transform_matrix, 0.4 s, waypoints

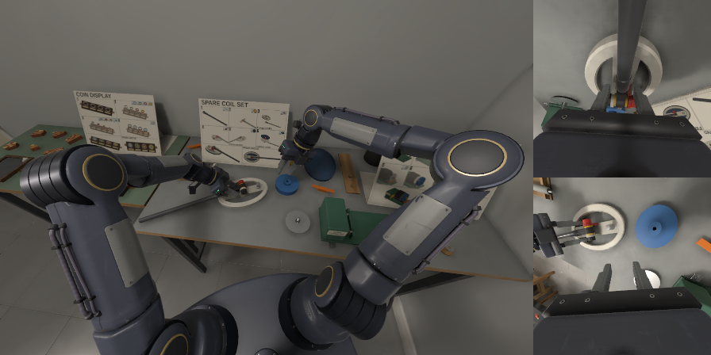R 464 -184 173, 4 36 -93, 3 -93 -35, 38. L 522 11 45, 5 -57 -82, 100 10 -1, 42. Base. Camera 49 -19 649, 64 -15 -76, -23 -97 0
right matrix: 0.999 0.027 0.042 0.464 0.010 -0.935 0.356 -0.184 0.049 -0.355 -0.934 0.173; gripper: 0.038
left matrix: -0.083 0.995 0.051 0.522 0.816 0.097 -0.570 0.011 -0.572 -0.005 -0.820 0.045; gripper: 0.042
base: 0.000 0.000 0.000

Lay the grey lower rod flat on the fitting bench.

right matrix: 0.999 0.027 0.043 0.464 0.010 -0.935 0.356 -0.184 0.050 -0.355 -0.934 0.173
left matrix: -0.083 0.995 0.050 0.522 0.816 0.097 -0.569 0.011 -0.571 -0.006 -0.821 0.046; gripper: 0.000
